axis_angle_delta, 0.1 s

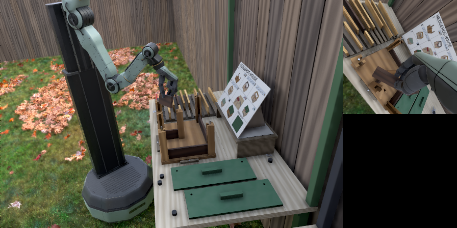R 488 237 275, 14 -35 -92, 28 91 -30, 6, tips 20 43 149, 32 67 150, 9 68 150, -13 52 67. Base. Camera 1602 -486 897, -72 48 -49, 60 80 -9

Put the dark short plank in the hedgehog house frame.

position: 0.0 -0.2 0.4; rotation: 0.80 0.18 -0.58 9.1; gripper: 0.0; thumb: 0.4 3.0 -1.2; index: -0.4 -1.6 -0.6; middle: -0.2 -1.4 -0.7; ring: 0.0 0.0 0.0
base: 0.0 0.0 0.0
